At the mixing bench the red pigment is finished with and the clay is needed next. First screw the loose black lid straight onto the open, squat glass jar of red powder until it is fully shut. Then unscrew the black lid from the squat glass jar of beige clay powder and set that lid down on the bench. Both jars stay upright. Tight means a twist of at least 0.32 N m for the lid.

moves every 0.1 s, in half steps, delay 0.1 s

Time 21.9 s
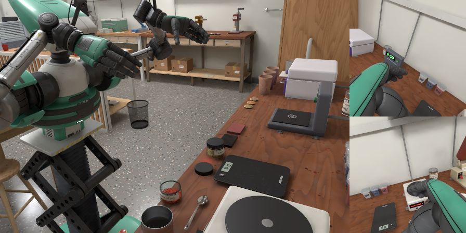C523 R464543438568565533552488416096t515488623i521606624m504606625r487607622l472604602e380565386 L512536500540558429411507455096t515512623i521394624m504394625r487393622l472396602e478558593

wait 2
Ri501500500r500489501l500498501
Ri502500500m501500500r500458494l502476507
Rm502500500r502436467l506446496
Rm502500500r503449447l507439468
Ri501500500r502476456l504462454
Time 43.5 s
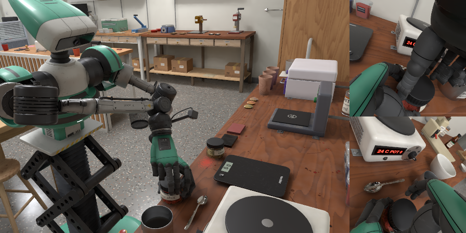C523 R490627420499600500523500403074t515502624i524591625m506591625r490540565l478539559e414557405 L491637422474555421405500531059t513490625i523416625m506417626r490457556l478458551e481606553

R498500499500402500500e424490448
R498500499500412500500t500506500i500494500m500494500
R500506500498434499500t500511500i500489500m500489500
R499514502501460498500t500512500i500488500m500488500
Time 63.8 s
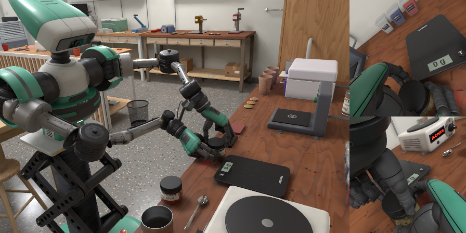C523 R529638478584554505506501400059t516513624i523587625m506587625r490543556l478542551e428604443 L532627478499600500402499519055t512492624i524420625m506422625r490460558l479460552e489570568

L498496493500426497500i498520496r500499499l500499499
L499490494501456498500t510459490
Rt503550482i498469495m500469493 L499482494500482500500t509458490i498521496m501516495r500498499l500499499
L499482494t509457489i498522496m501517495
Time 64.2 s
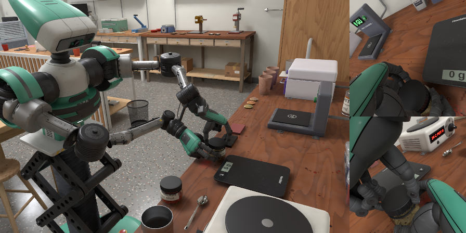C523 R529638478584554505506501400059t517513624i523587625m506587625r490543556l478542551e428604443 L532626478500600501403500477055t514492624i524420625m505422625r490459557l478459551e490571556

L501488496t508453487i497525495m500519494
Lt508452486m500519494
hold
hold
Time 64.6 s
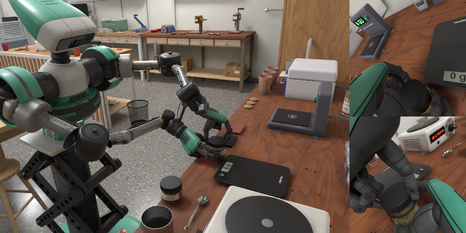C523 R529637478584554505506501400059t519513625i524587625m505587625r490543556l478542551e428603443 L532625478500600501403500476055t516491624i523419625m505423625r490457556l478458551e490571556

hold
hold
R500498500500500500500
hold
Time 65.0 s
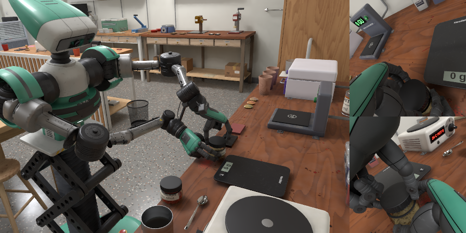C523 R529637478584554505506501400059t519513625i524587625m505587625r490543556l478542551e428603443 L532625478500600501403500476055t516491624i523419625m505423625r490457556l478458551e490571556

R499500502 Lt505453486
hold
R500498500500500500500
R500498500
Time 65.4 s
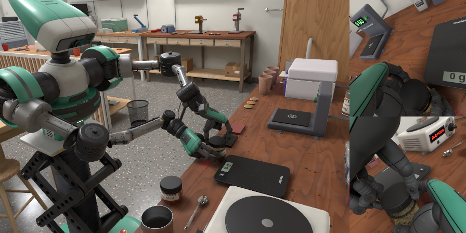C523 R529637478584554505505501400059t519513625i524587625m505586625r490543556l478542551e428603443 L532625478500600500403500477055t518491624i523419625m505423625r490457556l478458551e490571556

Lt503453486
hold
hold
R500498500500500500500
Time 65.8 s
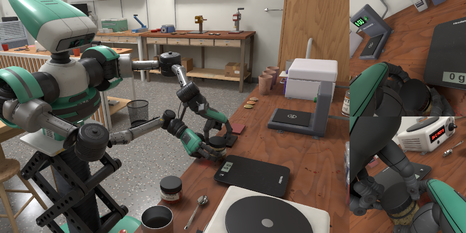C523 R530637477584554505505502400059t519513625i524587625m505586625r490543556l478542551e428603442 L532625478500600500403500477055t517491624i523419626m505423625r490457556l478458551e490571556

Lt502454486
hold
hold
R497500503i498470495m500472492 L498496499
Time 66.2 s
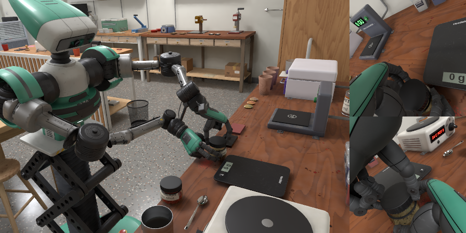C523 R530637477584554505505502400059t519513625i524587625m505586625r490543556l478542551e428603442 L532625478500600500403500476054t516490624i523419626m504423625r490457556l478458551e490571556

R494500508498498499500t501545486i498473496m500474493r500500501l500500501 L498486499t503456487m501518495
R491500514496498499500t498521497i499488500m501489498r500500503l500500503 L503474500t504457488m502517495
R493500512t497494501i500504501m502505500r500498508l500499505 L524466499
Rt498486500i500509500m501510500r500498508l501498504 L550470502t504459489i498525495m501516495
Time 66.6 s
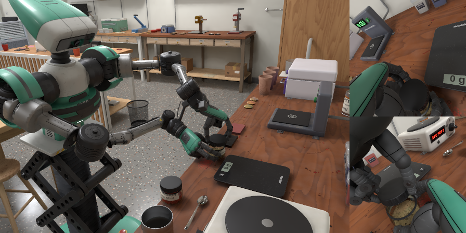C523 R529637479584554506506501400060t517511625i524586626m505586625r490543558l478542553e428604443 L533621477500600500403500477054t515490624i524419626m505423625r490457556l478458551e490570556

Rt499485499i500511499m501511500l500499503 L576484503
R498496499t499496499i500500499m501500500r500499503 L593500504498502499500
R486486499t500498500i500501500m500500499l500500502 L601510503498504499500t504460490i497524495m501515496
R468470497t500498500i500502500m500501500 L598516503500504497500e498506462
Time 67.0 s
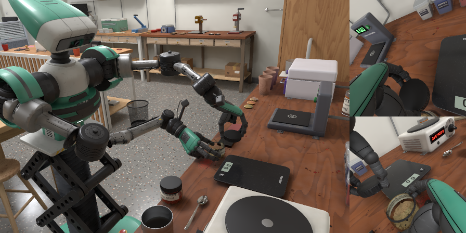C523 R529637479584554505506500400079t515500624i524593625m507594625r490540565l478540557e428604443 L548619478500600500403500477054t515490624i525419626m506423625r490457556l478458551e490569552

R449452497 L570536503e498512465
R434436495l501500501e484502453 L540556502500502497500e498522480
R424420495e480508455 L514568501t503461490m500515496e499530492
R424410495e485502459 L504564501
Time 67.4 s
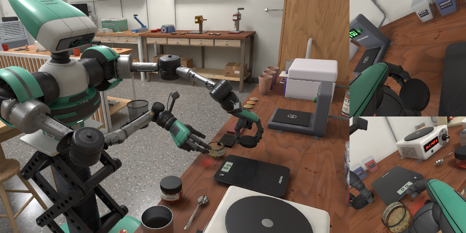C523 R518627478584554505506500400085t515497625i524597625m506596625r490540566l478540558e426603436 L561627479500600500402500479054t515490624i525419626m506423625r490457556l478458551e490572546

R436416496l500499501e491490470 L498548499
R453436497e498486480 L498532499t504461490
R473464498 L500514500
hold
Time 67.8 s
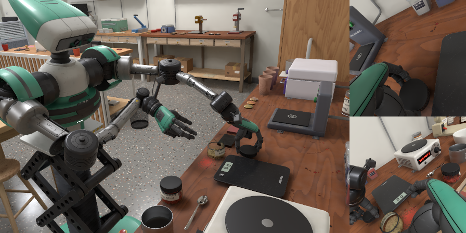C523 R506612478584554506506500400085t515497624i524597625m506596625r490540566l478539559e424603429 L561636478500600500402500479054t515490624i525419626m506423625r490457556l478458551e489576545

hold
hold
hold
L497502500
L498506499
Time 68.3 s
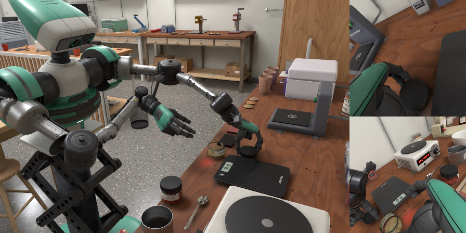C523 R506611478584554505506500400085t515497624i524597625m506596625r490540566l478539559e424602429 L561637478500600500402500479054t516490624i525419626m506423625r490457556l478458551e489577545

L500510500
L500510500
L499510502
L499510502
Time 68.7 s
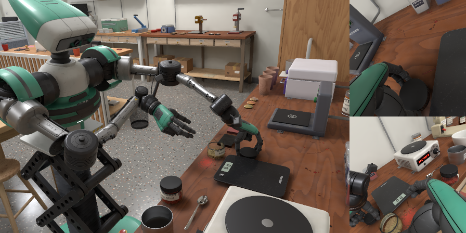C523 R506611478584554505506500400085t515497624i524597625m506596625r490540566l478539559e424602429 L561638478500600500402500479054t516490624i525419626m506423625r490457556l478458551e489577544

L500512500
L500498500
hold
hold
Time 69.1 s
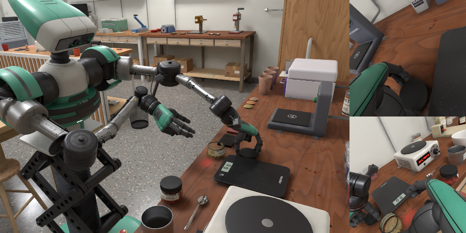C523 R505611478584554505506500400085t515497624i524597625m506596625r490540566l478539559e424602429 L561639478501600500402501479054t516490624i525419625m506423625r490457556l478458551e489578544

hold
hold
hold
Lt504466493i497521496m501512497
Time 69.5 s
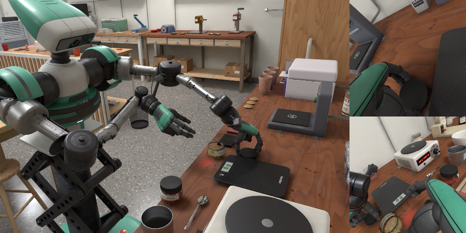C523 R506611478584554505506500400085t515497624i524597625m506596625r490540566l478539559e424602429 L561639478501600500402500479054t516490624i525419625m506423625r490457556l478458551e489578544

L500498500t501485499i498509499m500505499
Lt499500500i500499500m500499500
Lt499501500i500499500
Lt500501500i500498500m500498500
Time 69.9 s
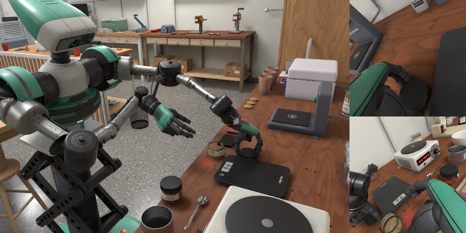C523 R506611478584554505506500400085t515497624i524597625m506596625r490540566l478539559e424602429 L561639478500600500402500479058t516492624i525418625m506422625r490457556l478458551e489578544

Lt500501500i500498500m500498500
Lt500503499i500496500m500496500
Lt500507500i500491500m500490500r500502503l500501501
Lt499508500i499488500m500487500r500502506l501502505
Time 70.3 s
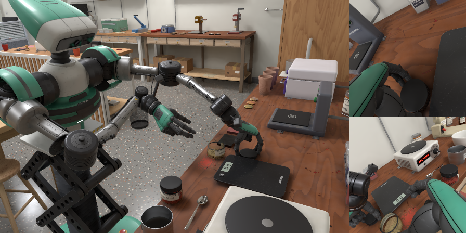C523 R506611478584554505506500400085t515497624i524597625m506596625r490540566l478539559e424602429 L561639478500600500402500479064t516495624i525414626m506418625r490457556l478458551e489578544

Lt499505500i499493500r500501505l500502504
Lt499501500i499499500m501495500r500500503l501502504
L500492500t500501500i500501500m501498500r500500502l501502503
L500474500r500500502l501501503
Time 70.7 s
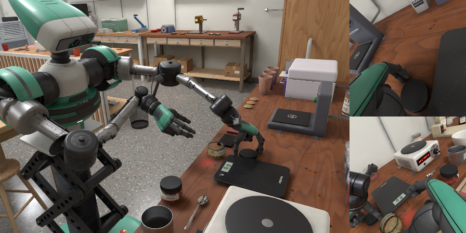C523 R506611478584554505506500400085t515497624i524597625m506596625r490540566l478539559e424602429 L561639478500600500402500479079t515501624i524406626m506407625r490459562l479461556e489578544

L497450500498502496500t500502500i500498500m500497500r500500502
L491430505493502489500r500500502
L482418509489500478500t500502500i500497500m500497500r500500502l500499501
L473420517482500465500
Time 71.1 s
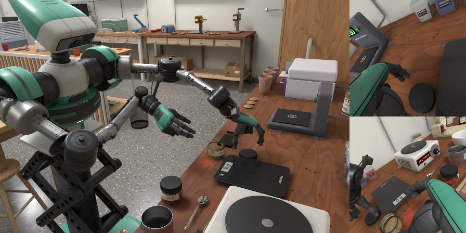C523 R506611478584554505506500400085t515497624i524597625m506596625r490540566l478539559e424602429 L560628479505600497402505480084t515503624i524404626m506404625r490459564l479462558e490575548

L465426518476500454500m500498500r500500501l500499501e496478593
L461432522472500449500l500500501
L462436518473500452500t500501500i500499500
L469448513478500461500
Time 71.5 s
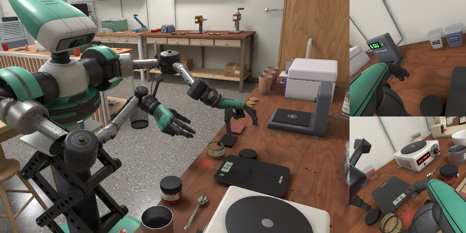C523 R506611478584554505506500400085t515497624i524597625m506596625r490540566l478539559e424602429 L555613482536591481408532476087t515504624i524402626m507402625r490459566l479461559e490571565

L478464508484500472500
L489482504491500485500
hold
hold
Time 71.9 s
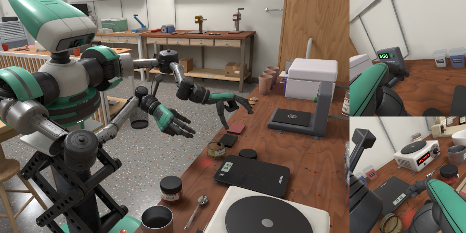C523 R506611478584554505506500400085t515497624i524597625m506596625r490540566l478539559e424602429 L552606483551581473415545473088t515505624i524401626m507402625r490459566l479461559e488571573

hold
hold
L500500500
L500502500
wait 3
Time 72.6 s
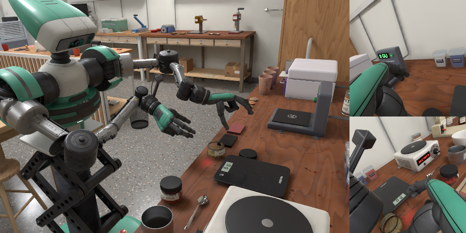C523 R506611478584554505506500400085t515497624i524597625m506596625r490540566l478539559e424602429 L552607483551582473415544473088t515505624i524401626m507402625r490459566l479461559e488572573

hold
hold
hold
hold
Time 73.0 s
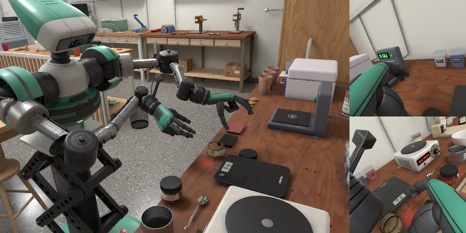C523 R506611478584554505506500400085t515497624i524597625m506596625r490540566l478539559e424602429 L552607483551582473415544473088t515505624i524401626m507402625r490459566l479461559e488572573

hold
hold
hold
hold
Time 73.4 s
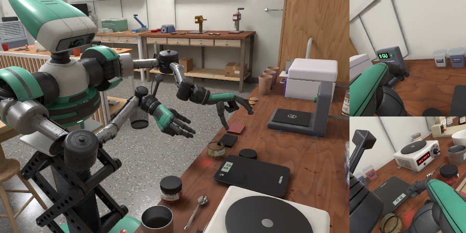C523 R506611478584554505506500400085t515497624i524597625m506596625r490540566l478539559e424602429 L552607483551582473415544473088t515505624i524401626m507402625r490459566l479461559e488572573

done
